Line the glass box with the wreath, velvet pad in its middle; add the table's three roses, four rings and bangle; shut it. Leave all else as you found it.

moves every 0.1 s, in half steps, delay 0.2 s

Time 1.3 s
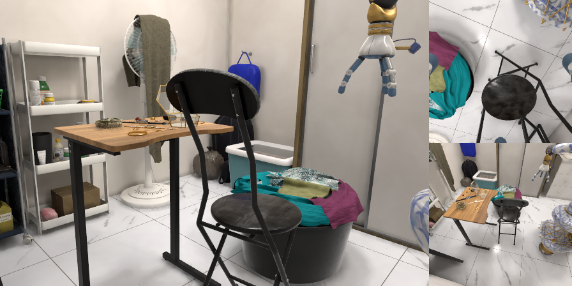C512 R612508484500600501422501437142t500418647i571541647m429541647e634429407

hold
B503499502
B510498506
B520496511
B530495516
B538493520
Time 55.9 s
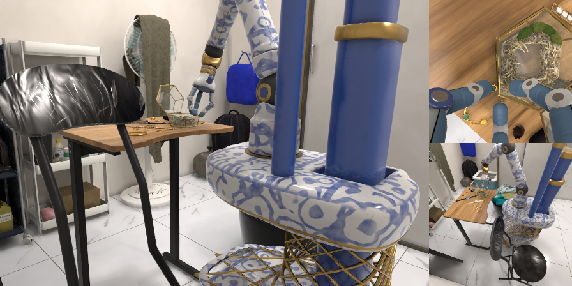C512 R482536555475594476406483530023t500480647i517510647m483509647e519435504

hold
Rt500505500i495497500m504498500
R500500500
Rt500506500i495497500m505498500
Rt500505500i495497500m505497500
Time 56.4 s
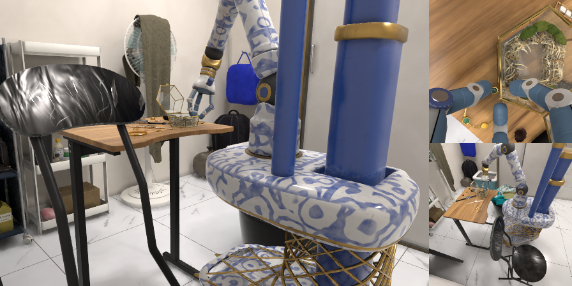C512 R482537555475594476406483530019t500483647i515509647m485509647e519435504

Rt500505500i495497500m505497500
Rt500505500i494497500m505497500
Rt500505500i499499499m505497500
Rt500506500i500500499m505497500
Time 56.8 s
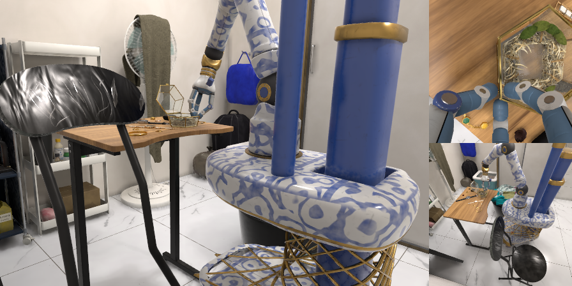C512 R482537555475594476406483530006t500489647i510506648m490506647e519435504

Rt500504497i492495495m506497496
Rt500510493i482490489m513492490
Rt500514491i477486485m518490486
Ri479488486
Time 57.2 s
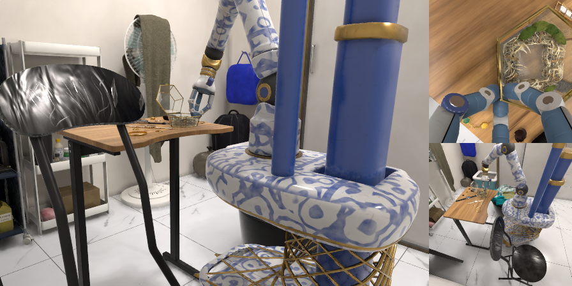C512 R482537555475594476406483530001t500493647i509505647m494504647e519435504

Rm517493488
hold
hold
R500500498500494500500
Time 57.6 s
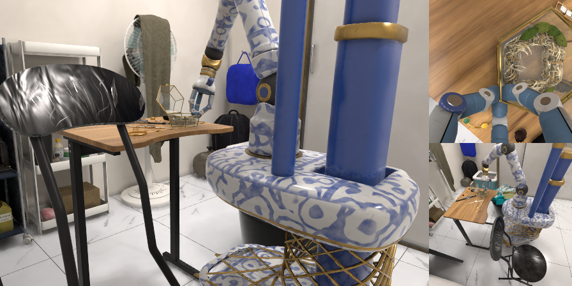C512 R482537555475594476406483530000t500493646i508504647m494502645e519435504

R502500496500488500500
R502498494500482500500
R504498492500478500500
R504500490500476500500i480487486m518494488
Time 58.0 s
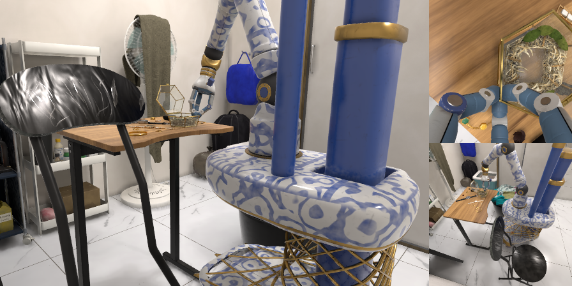C512 R483537554477594475405483524000t500494646i507505646m494502645e519436504

R504500490500476500500
R502500490500476500500i481486486m519496488
R502500490500478500500t500515491i479484484m522495486
R502500490500480500500t500517489i478482482m524494484
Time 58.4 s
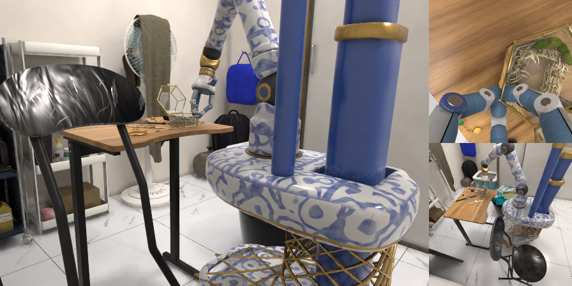C512 R483537552481594472402483508000t500494646i506506646m493501645e519436505

R502498492500484500500t500513492i482486487m520495488
Rt500504498i494495497m507499497
R500500498498496500500t500499500i501500500m499501500
Rt500498500i502500500m499502500
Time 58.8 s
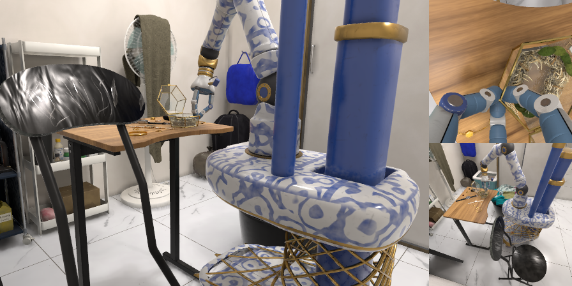C512 R484537551485594470402483495000t500494646i506507646m493499645e519436504

Rt500498500m498502500
R500498500t500498499i502500499m498503500
Rt500495500i505502500m495505501
Rt500492500i508502500m493508501
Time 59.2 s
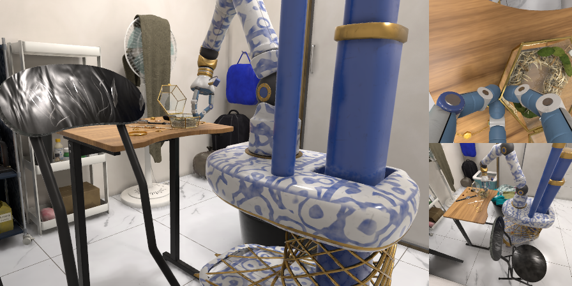C512 R484537551485594469402483494004t500491646i508508647m491501645e518436505

Rt500493501m495506501
hold
Ri501500500
hold
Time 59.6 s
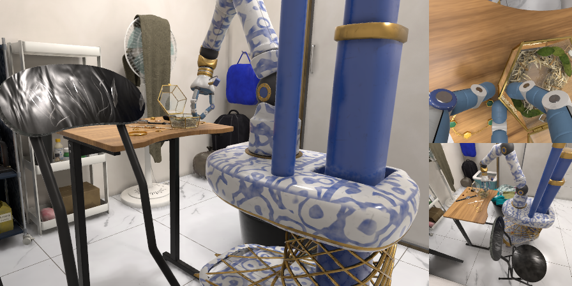C512 R484537551485594469402483494018t500483646i515509647m485508646e518436505

Rm500501500
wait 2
R500486500t500497500i503501500m497502500
R500470500
R500462500
R500462500
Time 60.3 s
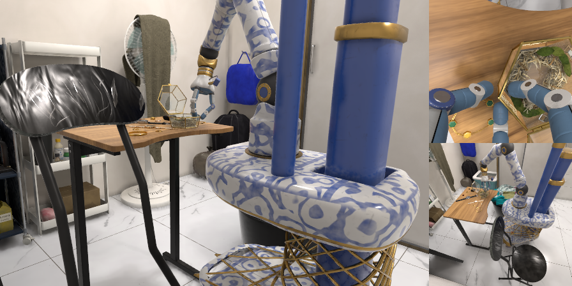C512 R484535551485594469402483494023t500481647i516510647m483510647e519435504

R500468500
R500472500
R500484500
hold
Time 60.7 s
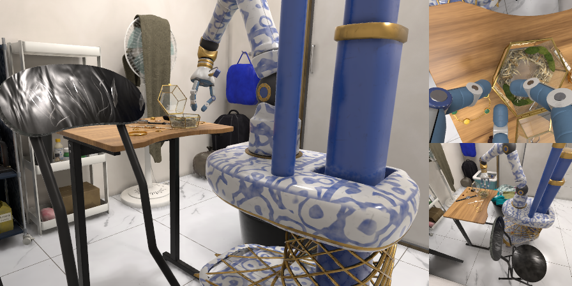C512 R484528551485594469402483494026t500479647i518511647m482511647e521434501

hold
R502502500502524498500t500501500i499499500m501499500
R504506500502548498500
R506506500500558500500
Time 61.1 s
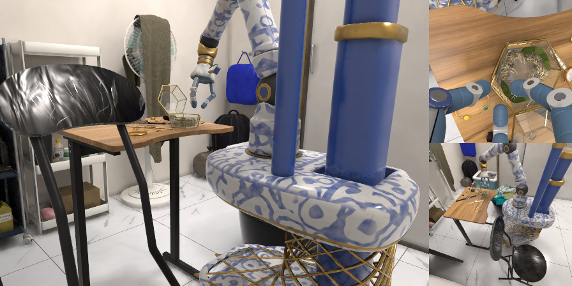C512 R484526551485594469402483496026t500479647i518510647m482511647e522433501

R504506502498556502500
R504504500500536500500
R502502500500514500500
R500500500
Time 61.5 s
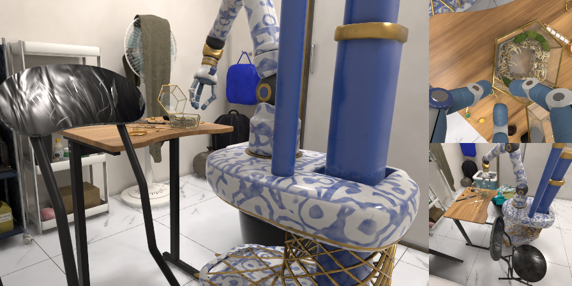C512 R484528551474594477408483534024t500480647i517510647m483510647e525431497

hold
R500502500
R500514500
R500526498500502500500
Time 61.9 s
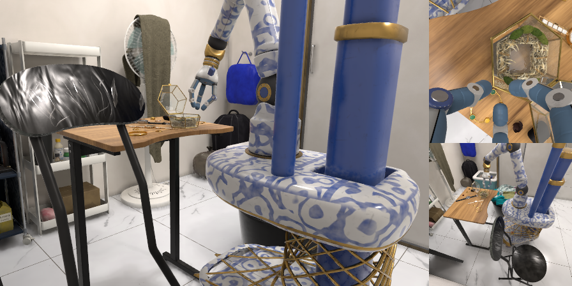C512 R485528551474594478408483536024t500480647i517510647m483510647e525431497

R498532498
R498532500
R500526500
R502520500
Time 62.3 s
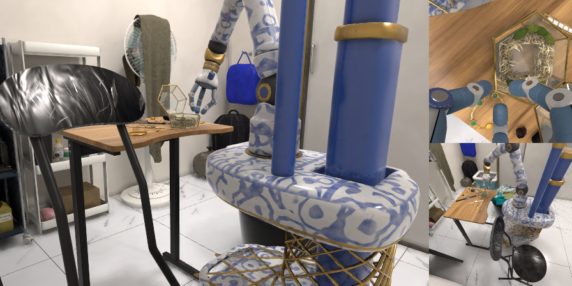C512 R484533551473594478409483537024t500480647i517510647m483510647e523432499

hold
hold
hold
Rt500505500i496498500m504498500
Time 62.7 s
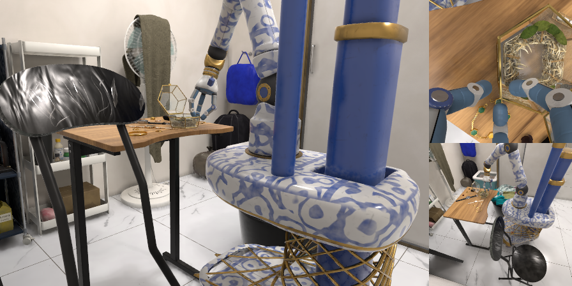C512 R484537551473594478409483537024t500480647i517510647m483510647e523433500

R500500500
Rt500505500i495498500m504498500
Rt500505500i495497500m505497500
Rt500505500i495497500
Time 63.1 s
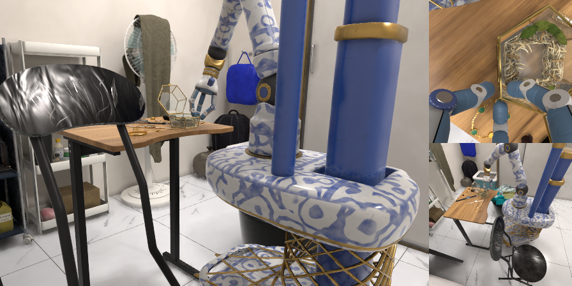C512 R484537551473594478409483537015t500485647i514508647m486508647e523433500

Rt500505500i495497500m505497500
Rt500505500i500500499m505497500
Rt500505500m505497500
Rt500500499m505497500
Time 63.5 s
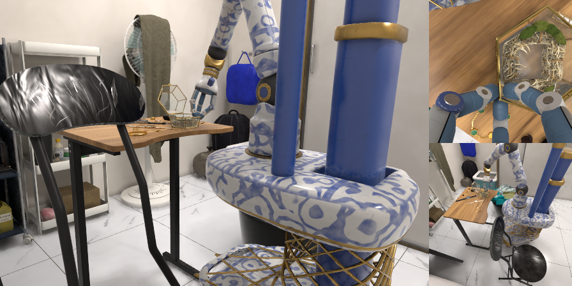C512 R484537551473594478409483537004t500491647i510506647m491505647e523433500

Rt500507496i489494495m509495494
Rt500512493i483490491m515491489
Rt500511495i485491492m512493491
Rt500511494i483491490m514493490
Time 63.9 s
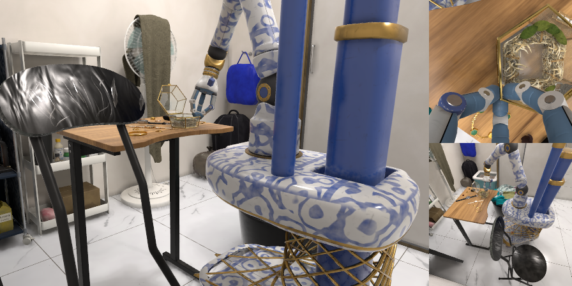C512 R484537551473594478409483537000t500494646i509505646m495502646e523433500

Rt500513492i481489488m516492488
Ri480489487m517492488
Rt500514492m517492488
Ri479488486
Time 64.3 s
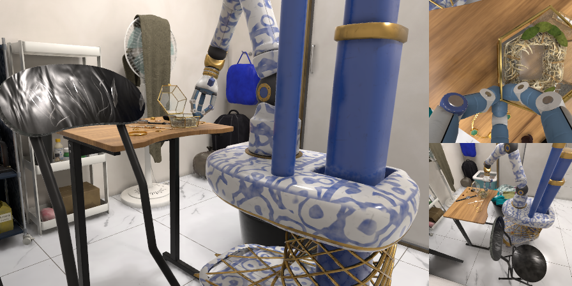C512 R484537551473594478409483537000t500494646i509505646m495502645e523433500

Rt500514491i479488485m518492487
Ri478487485
Rt500515491i478487484m519492486
R500500502500496500500
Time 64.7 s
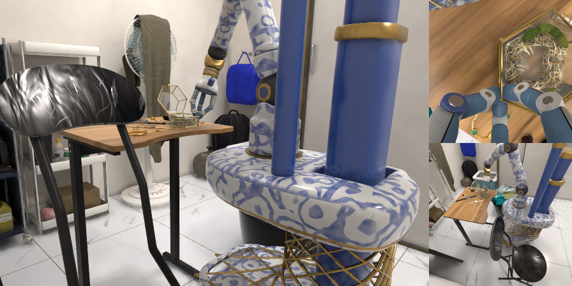C512 R484537551473594478409483537000t500495645i509505646m495502645e523433500

R500500502500492500500t500515490i477486483
R500500504500486500500m520491485
R500498504500482500500t500516490i476486482
R500500504500478500500m521491485
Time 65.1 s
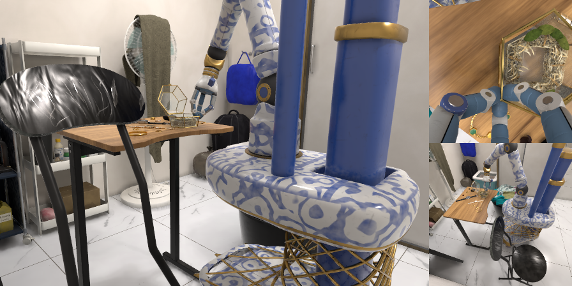C512 R484537551475594477407483532000t500495645i508505646m495502645e522433501

R500500504500474500500i476484481m521492484
R498500504500472500500t500517489i475484480m522492484
R498500502500472500500i475483480m523492483
R498500502500472500500i475483479
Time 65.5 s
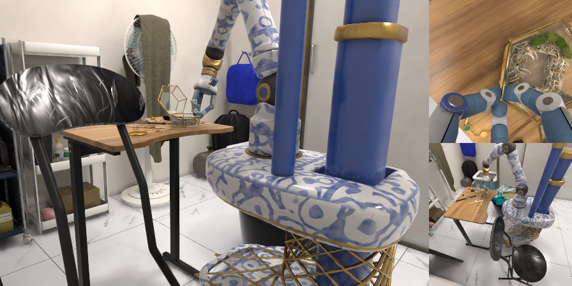C512 R484537552479594473403483515000t500495645i508506646m495501645e521435504

R498498502500474500500
R498500500500474500500
R498500500500476500500i476481479m524494483
R498500500500480500500m524496484
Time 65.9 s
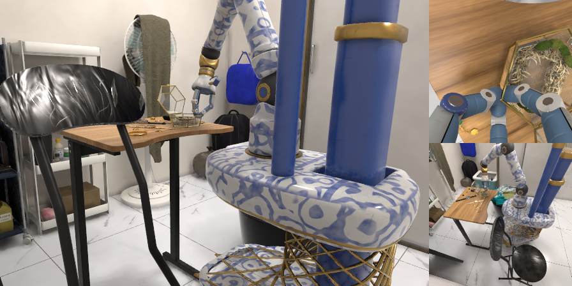C512 R484537552485594469402483496000t500495645i507507646m495500645e519436506

R498500500500484500500i476482480m522495485
R498500500500488500500t500508495i488490492m511497494
Rt500499500i500499500m500501500
Ri501500500m499501500
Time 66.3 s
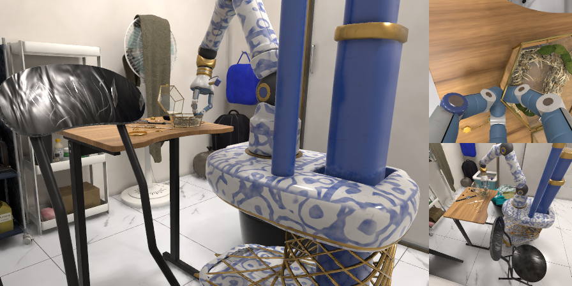C512 R484537552489594468403483484000t500495645i507507646m495499645e518437507

Rt500499500i501500500m499501500
Rt500499499i502500499m499502499
Rt500497499i503501499m497503500
Rt500489500i509503500m490509501
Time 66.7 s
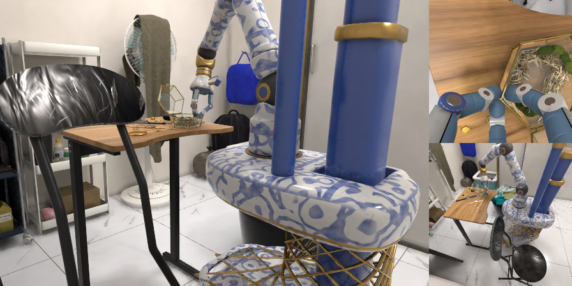C512 R484537552489594468403483484002t500492646i509509646m493499645e518437507

Ri508502501m492508502
Rt500493501i505500501
Rt500498501i500499501m498503501
hold
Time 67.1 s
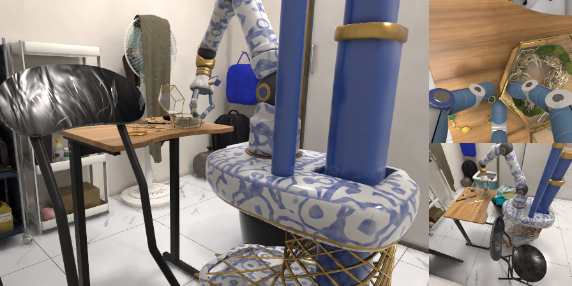C512 R484537552489594468403483484020t500482646i516510646m485508646e518437507

Ri499499500
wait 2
R500484500t500497500i503501500m497502500
R500470500
R500462500t500498500m498501500
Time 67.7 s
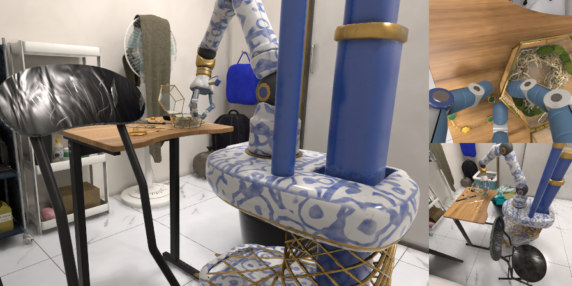C512 R484536552489594468403483484021t500481646i516509647m484509647e518437507

R500462500i501501500
R500466500
R500472500
R500484500
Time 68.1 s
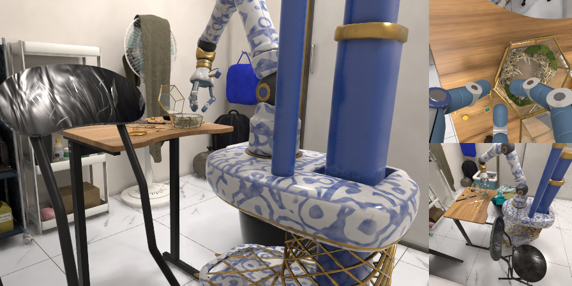C512 R484528552489594468403483484026t500479646i518510647m482510647e520435504

hold
hold
hold
R504502522502490502500t500494500i505503500m495503500e490506510
R511502546506478506500t500489500i510506500m490506500e486514522
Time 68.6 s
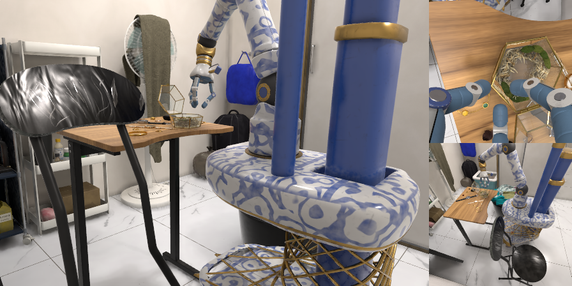C512 R484526552489594468403483484026t500479646i518510647m482510647e520435504

R515504568512462510500t500485500i514508500m486508500
R520504578516450512500t500488500i512507500m488507500
R516506584520440514500
R508506582522432514500t500497500m497502500
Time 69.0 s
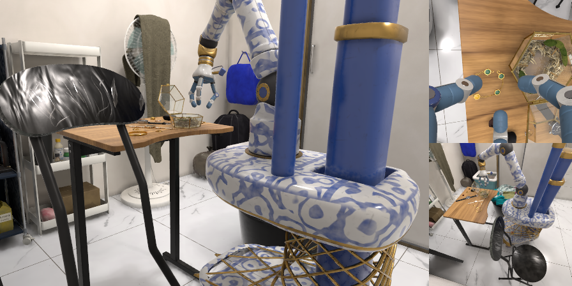C512 R487527565491596472411480459055t500464647i531518647m469518647e518439510

R481506566522428512500
R453506547520428510500
R430506521520426508500
R420504502520426506500
